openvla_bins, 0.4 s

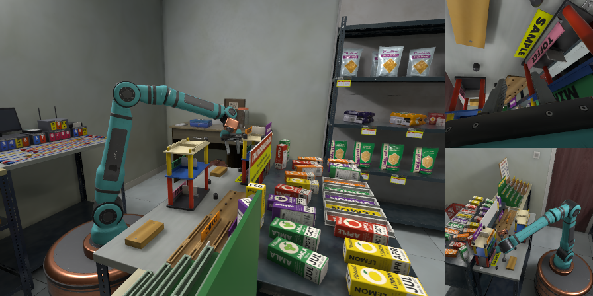R 60 19 1302, 12 93 -36, 97 -4 22, 46. Base. Camera 458, 1 -97 -24

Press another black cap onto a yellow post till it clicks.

153 161 177 127 137 131 106 128 128 128
